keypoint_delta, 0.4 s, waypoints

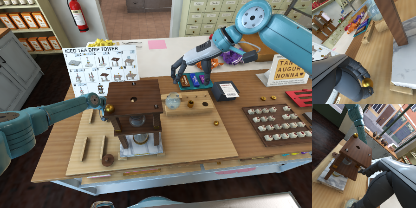R 117 317 360, 0 100 0, -99 0 16, 90, tips 15 -7 124, 23 96 127, 7 100 125. L -202 636 452, 2 100 3, -63 4 -78, 19, tips 15 -29 124, 24 -63 126, 6 -62 125. Base. Camera 1439, 0 78 63, 100 0 0

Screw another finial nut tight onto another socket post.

R500500500505500499496500501t500501500i501504498m500500500 L499349499510499511492500488t501489497i499507498m500504498 B500500500
